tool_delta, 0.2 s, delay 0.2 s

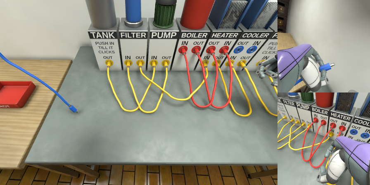R 403 310 282, -42 87 -26, -17 20 96, 16, tips 17 25 107, 17 68 108, 6 43 74, -10 40 66. L -315 -7 425, 33 55 77, 92 -1 -39, 2, tips 17 -34 106, 19 -58 108, 6 -45 62, -10 -43 56. Base. Head 0 52. Camera 501, 0 79 62, 100 0 0

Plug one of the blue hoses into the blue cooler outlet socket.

R500500500500500500499t500500500i500500500m500500500r500500500 L577496463494514503498t504474483i506526480m500500500r500500500 B500500500 E501500
